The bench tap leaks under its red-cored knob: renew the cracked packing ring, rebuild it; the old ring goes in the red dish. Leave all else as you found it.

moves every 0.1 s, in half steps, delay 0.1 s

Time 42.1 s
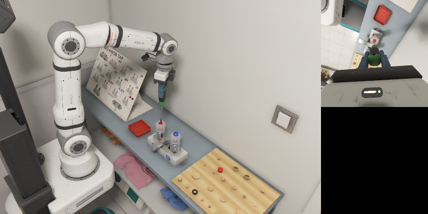C538 R507677501497600501545500589031e430596457

R498500499500624500500
R498498499500624500500
R498498499500624500500
R500498500497626501500
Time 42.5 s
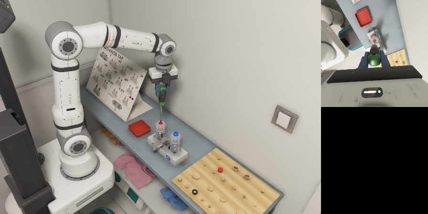C538 R506678501499600503597500524031e428596456

R499500502497626501500
R499500502500624500500
R499500502500624500500
R498500499500624500500
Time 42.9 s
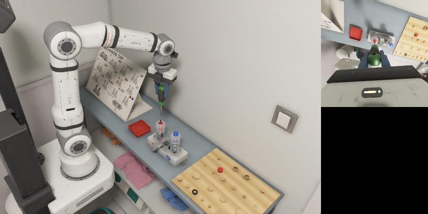C538 R506677501501600503581500441031e427596456

R500500500498624499500
R499500502498624499500
R499498502500626500500
R500500500500626500500
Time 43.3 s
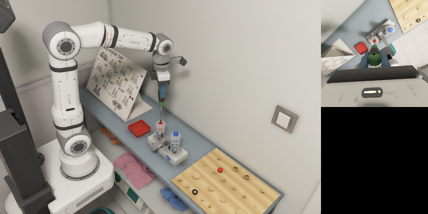C538 R506677501503600500508500400031e427596456

R502498501500624500500
R502498501498624499500
R502500501498626499500
R500502500500618500500
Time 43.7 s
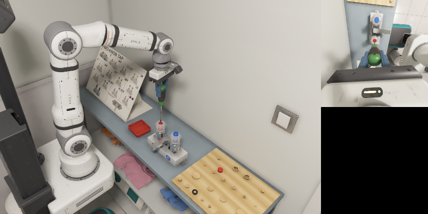C538 R506677501502600498429500430031e428596456

R500504500500576500500
R500508500500524500500
R500508500500458500500
R500504500503408499500
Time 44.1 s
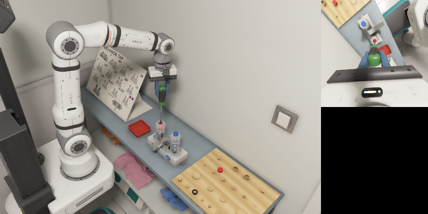C538 R506678501501600497403500477031e429596457

R498502499503380499500
R498502499502374501500
R500502500500374500500
R500502500500374500500
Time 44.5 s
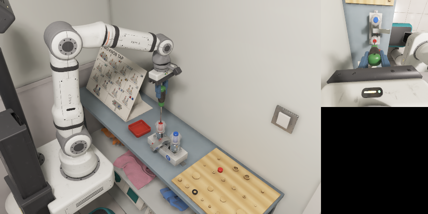C538 R506678501503600499442501418031e428596456

R500502500502374501500
R500502500502374501500
R501502498500374500500
R501502498500376500500
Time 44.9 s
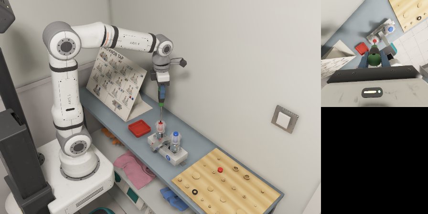C538 R506678501503600501526501403031e427596456

R501502498500376500500
R501502498500374500500
R501502498500374500500
R501502498500374500500
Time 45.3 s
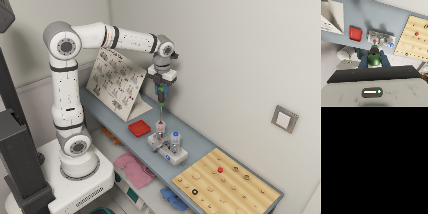C538 R506678501501600503590500457031e427596456

R502502501500376500500
R502502501500376500500
R500502500500376500500
R500502500500374500500
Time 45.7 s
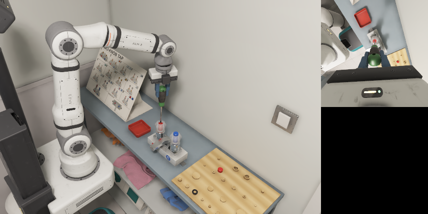C538 R506678501498600503591500541031e429596456

R500502500500374500500
R502502501500376500500
R502502501500376500500
R502502501500382500500
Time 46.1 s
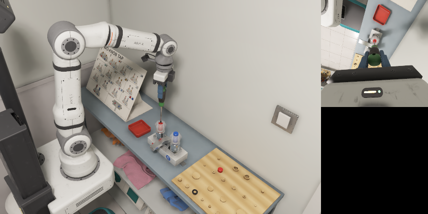C538 R506678501497600500527500596031e430596457

R500502500501422498500
hold
hold
R503502499500500500500
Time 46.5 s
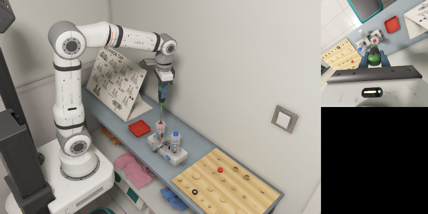C538 R506678501497600499472501596031e430596457

hold
hold
R500496500
R500492500501508498500
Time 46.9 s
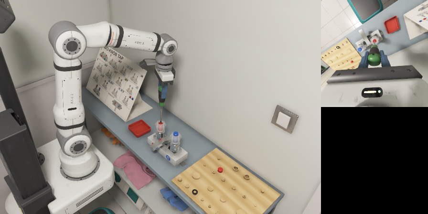C538 R506678501497600499472500596031e431596458

R500492500500548500500
R500494500500594500500
R501498498498620499500
R501500498498624499500
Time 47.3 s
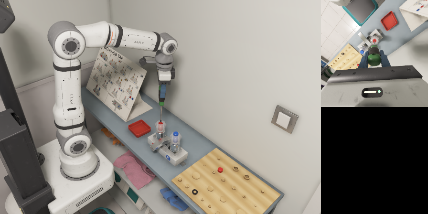C538 R506677501497600500503500600031e430596457

R498500499498624499500
R498500499500624500500
R498498499500624500500
R498498499500624500500
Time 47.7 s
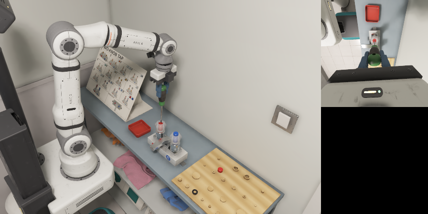C538 R506677501498600502578500563031e429596456

R498498499499626502500
R500500500499626502500
R500500500498624499500
R499500502498624499500
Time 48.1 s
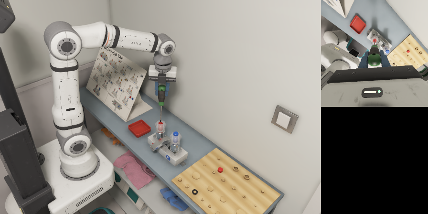C538 R506677501500600503600501491031e428596456

R497498501500624500500
R499498502500624500500
R500500500500624500500
R499500502500626500500
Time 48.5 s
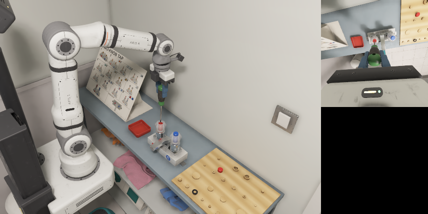C538 R506677501503600502549501413031e427596455

R500500500500626500500
R500498500498624499500
R500500500498624499500
R501500503500626500500
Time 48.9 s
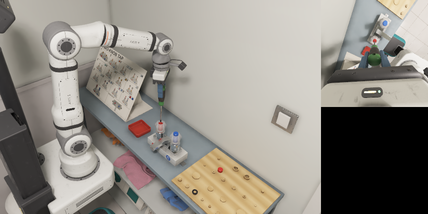C538 R506677501503600499465501406031e427596456

R502500501500626500500
R502500501500616500500
R500504500500576500500
R500508500500524500500
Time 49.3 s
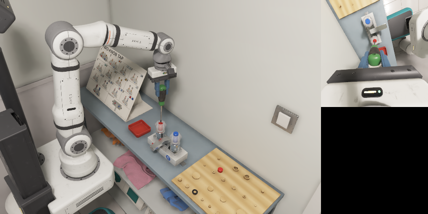C538 R506678501501600497406500465031e429596457

R498508499500458500500
R500504500500408500500
R498502499503380499500
R500502500502374501500
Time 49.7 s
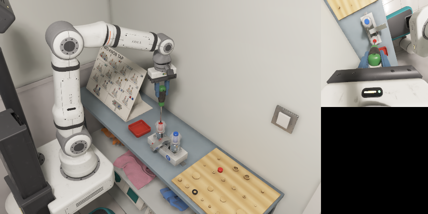C538 R506678501502600497413500450031e428596457

R500502500502374501500
R500502500500374500500
R498502499500374500500
R499502497502374501500
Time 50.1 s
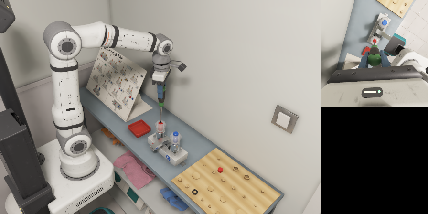C538 R506678501503600500482500402031e427596456

R501502498502374501500
R501502498500376500500
R500502500500376500500
R500502500500374500500
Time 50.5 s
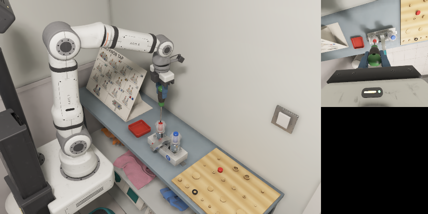C538 R506678501502600503564501423031e427596455

R501502498500374500500
R501502498500374500500
R501502498500374500500
R503502499500376500500
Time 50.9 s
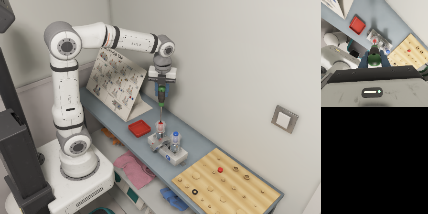C538 R506678501500600504600500499031e428596456

R502502501500376500500
R502502501500374500500
R500502500500374500500
R500502500501376498500
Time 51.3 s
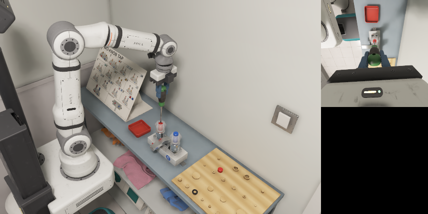C538 R506678501497600502565501576031e430596457

R500502500501376498500
R502502501500382500500
R502502501500422500500
hold
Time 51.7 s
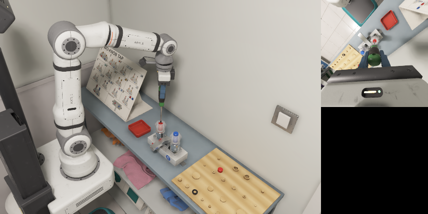C538 R506678501497600499486500599031e430596457

R500502500501494498500
hold
hold
R500496500
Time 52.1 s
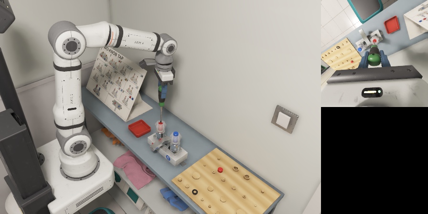C538 R506678501497600499471500596031e430596458

R500492500500508500500
R501492498500546500500
R501496498500586500500
R501498498498610499500
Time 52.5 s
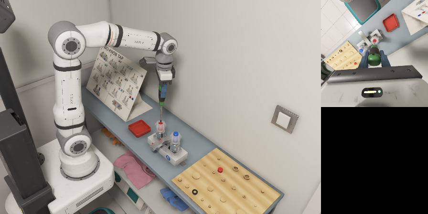C538 R506677501497600499491500600031e430596457

R500498500498614499500
R500500500498616499500
R498500499500616500500
R498500499500614500500
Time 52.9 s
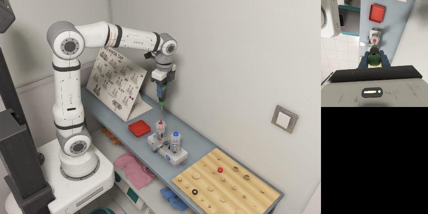C538 R507677501497600502565500576031e429596457

R498498499498614499500
R498498499498614499500
R500498500500616500500
R500500500500616500500
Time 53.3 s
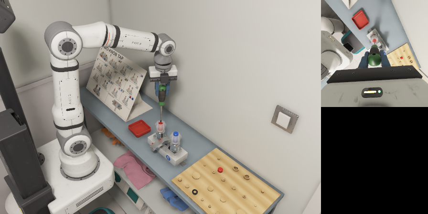C538 R506677501500600503600500507031e428596456

R500500500500616500500
R499500502500614500500
R497498501500614500500
R497498501499614502500
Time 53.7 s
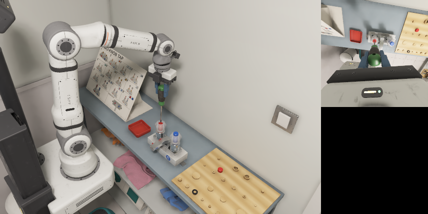C538 R506677501502600503574500433031e427596455

R500500500499608502500
R500506500500570500500
R500510500500522500500
R498508499500462500500
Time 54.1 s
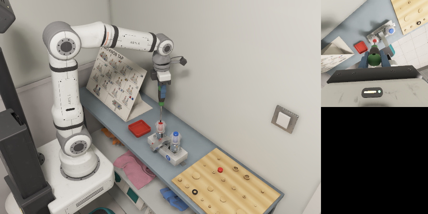C538 R506678501503600501523501403031e427596455

R500504500500416500500
R501502498500390500500
R501502498500384500500
R501502498500382500500
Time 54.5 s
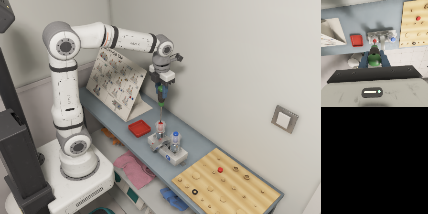C538 R506678501502600503571501430031e427596455

R500502500500382500500
R502502501500384500500
R503502499500384500500
R503502499500384500500
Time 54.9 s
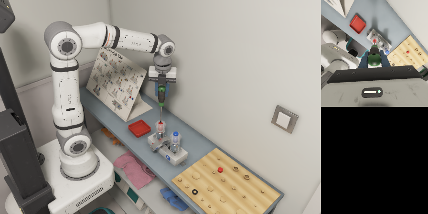C538 R506678501500600503600500503031e428596456

R501502498500384500500
R500502500500384500500
R500502500500384500500
R502502501500384500500
